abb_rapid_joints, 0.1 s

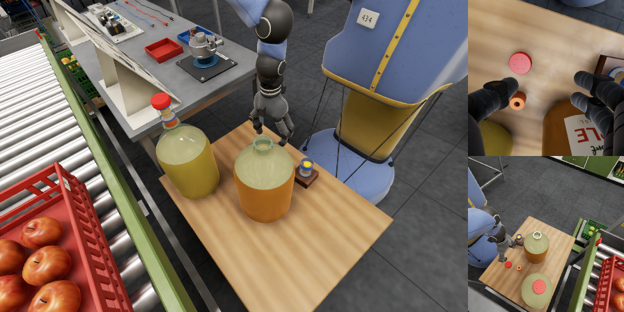R joints 118 26 -121 132 -60 7 89, 541 -70 131, 0 1 -100, -23 97 1, 70, tips 0 -47 176, 15 45 178, -15 45 179. Torso joints 458. Camera 913 325 708, -30 -55 -78, -79 60 -12
MoveAbsJ [118.5,25.6,-120.9,132.4,-59.8,7.3,88.5], vmax, fine, tool0;
g_MoveTo 69.8;
Set_thumb [0.0,-47.3,176.4];
Set_index [15.2,45.1,178.2];
Set_middle [-15.2,44.9,178.5];
Set_torso [458.3];

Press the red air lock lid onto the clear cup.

MoveAbsJ [116.5,28.3,-124.2,132.2,-59.5,3.6,83.8], vmax, fine, tool0;
g_MoveTo 69.7;
Set_thumb [0.0,-47.4,176.8];
Set_index [15.2,45.5,178.2];
Set_middle [-15.2,45.3,178.5];
Set_torso [456.7];
